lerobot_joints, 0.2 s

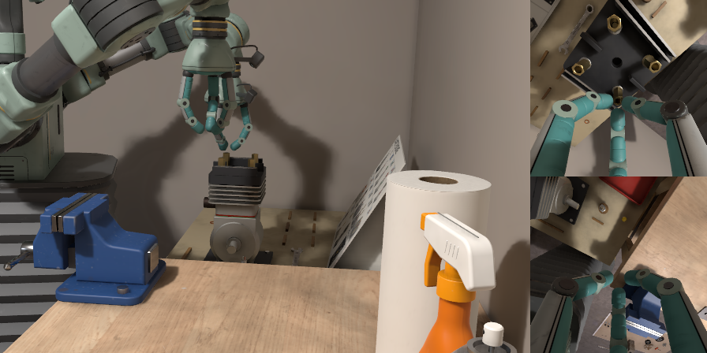R joints 130 45 -100 111 -98 120 -51, 399 -216 349, 0 0 -100, -25 -97 0, 16, tips 0 -16 147, 14 9 147, -14 8 146. L joints 118 22 -101 100 -97 103 -80, 459 63 270, 0 1 -100, -53 -85 -1, 9, tips 0 13 143, 15 -8 145, -6 -5 141. Torso joints 295. Base. Camera 314 -1334 494, 16 97 -21, 99 -16 3
{"right_j1.pos": 129.9, "right_j2.pos": 44.9, "right_j3.pos": -100.0, "right_j4.pos": 110.7, "right_j5.pos": -98.4, "right_j6.pos": 120.4, "right_j7.pos": -50.9, "right_grip.pos": 12, "right_thumb_x.pos": 0.0, "right_thumb_y.pos": -16.3, "right_thumb_z.pos": 146.6, "right_index_x.pos": 14.0, "right_index_y.pos": 8.7, "right_index_z.pos": 146.7, "right_middle_x.pos": -13.6, "right_middle_y.pos": 7.9, "right_middle_z.pos": 146.3, "left_j1.pos": 117.8, "left_j2.pos": 21.5, "left_j3.pos": -101.4, "left_j4.pos": 99.7, "left_j5.pos": -97.4, "left_j6.pos": 103.4, "left_j7.pos": -79.7, "left_grip.pos": 6, "left_thumb_x.pos": 0.0, "left_thumb_y.pos": 13.2, "left_thumb_z.pos": 143.1, "left_index_x.pos": 14.7, "left_index_y.pos": -8.1, "left_index_z.pos": 144.8, "left_middle_x.pos": -6.0, "left_middle_y.pos": -4.9, "left_middle_z.pos": 141.2, "t1.pos": 294.8, "forward.pos": 0.0, "left.pos": 0.0, "turn_left.pos": 0.0}

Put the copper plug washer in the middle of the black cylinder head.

{"right_j1.pos": 129.9, "right_j2.pos": 44.9, "right_j3.pos": -100.0, "right_j4.pos": 110.7, "right_j5.pos": -98.4, "right_j6.pos": 120.3, "right_j7.pos": -50.9, "right_grip.pos": 11, "right_thumb_x.pos": 0.0, "right_thumb_y.pos": -16.4, "right_thumb_z.pos": 146.6, "right_index_x.pos": 14.0, "right_index_y.pos": 8.7, "right_index_z.pos": 146.7, "right_middle_x.pos": -13.8, "right_middle_y.pos": 7.8, "right_middle_z.pos": 146.3, "left_j1.pos": 117.9, "left_j2.pos": 21.4, "left_j3.pos": -101.4, "left_j4.pos": 99.4, "left_j5.pos": -97.3, "left_j6.pos": 103.6, "left_j7.pos": -79.9, "left_grip.pos": 14, "left_thumb_x.pos": 0.0, "left_thumb_y.pos": 18.1, "left_thumb_z.pos": 146.1, "left_index_x.pos": 16.7, "left_index_y.pos": -10.1, "left_index_z.pos": 146.8, "left_middle_x.pos": -16.0, "left_middle_y.pos": -8.9, "left_middle_z.pos": 146.2, "t1.pos": 294.8, "forward.pos": -0.1, "left.pos": -0.1, "turn_left.pos": 0.0}
